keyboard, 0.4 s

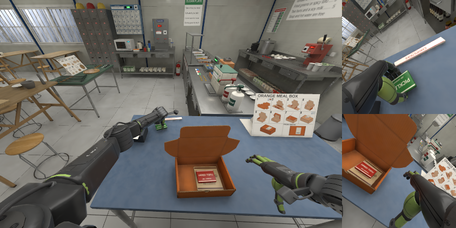R 338 469 182, 0 100 -1, -6 1 100, 96, tips 15 -36 106, 21 130 107, 4 130 108, -13 131 104, -31 125 83. L -75 604 643, 0 100 0, 30 0 -95, 50, tips 16 -11 124, 22 -76 125, 4 -76 125, -12 -76 122, -28 -71 109. Base. Camera 627, 0 61 79, 100 0 0

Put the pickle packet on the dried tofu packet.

L> a12 r73 s36 e8 x15
